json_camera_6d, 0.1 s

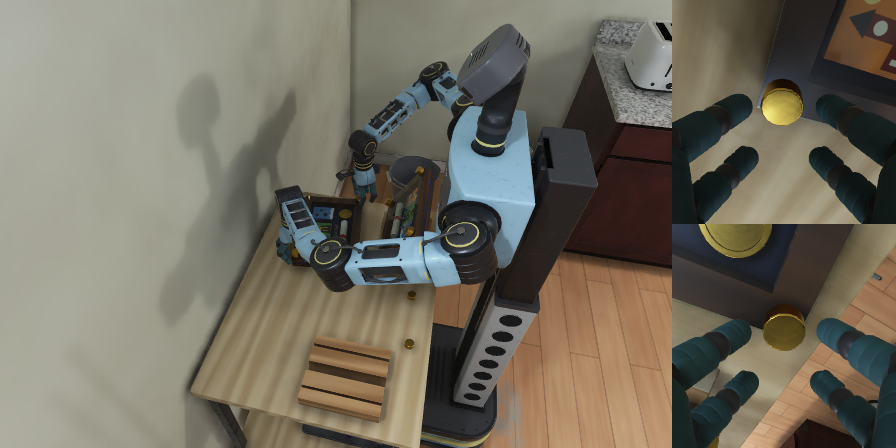R 96 -96 1496, 7 67 74, -28 -69 66, 37, tips 18 -27 131, 19 27 131, -19 25 131, -19 -25 131. L -119 93 1324, 3 72 69, 99 -13 10, 36, tips 19 26 131, 19 -26 132, -19 -24 131, -19 24 131. Base. Camera 1089, -2 -68 -73
{"right": {"position": [0.096, -0.096, 1.496], "rotation": [-0.958, 0.251, -0.141, -0.280, -0.695, 0.662], "gripper": 0.037, "thumb": [0.018, -0.027, 0.131], "index": [0.019, 0.027, 0.131], "middle": [-0.019, 0.025, 0.131], "ring": [-0.019, -0.025, 0.131]}, "left": {"position": [-0.119, 0.093, 1.324], "rotation": [-0.161, -0.682, 0.713, 0.987, -0.132, 0.097], "gripper": 0.036, "thumb": [0.019, 0.026, 0.131], "index": [0.019, -0.026, 0.132], "middle": [-0.019, -0.024, 0.131], "ring": [-0.019, 0.024, 0.131]}, "base": [0.000, 0.000, 0.000]}

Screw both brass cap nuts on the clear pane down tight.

{"right": {"position": [0.096, -0.096, 1.498], "rotation": [-0.931, 0.308, -0.195, -0.358, -0.673, 0.647], "gripper": 0.036, "thumb": [0.018, -0.027, 0.131], "index": [0.019, 0.026, 0.131], "middle": [-0.019, 0.026, 0.131], "ring": [-0.019, -0.025, 0.131]}, "left": {"position": [-0.117, 0.094, 1.325], "rotation": [-0.293, -0.656, 0.695, 0.956, -0.227, 0.187], "gripper": 0.036, "thumb": [0.019, 0.026, 0.131], "index": [0.019, -0.027, 0.131], "middle": [-0.019, -0.026, 0.131], "ring": [-0.019, 0.026, 0.131]}, "base": [0.000, 0.000, 0.000]}
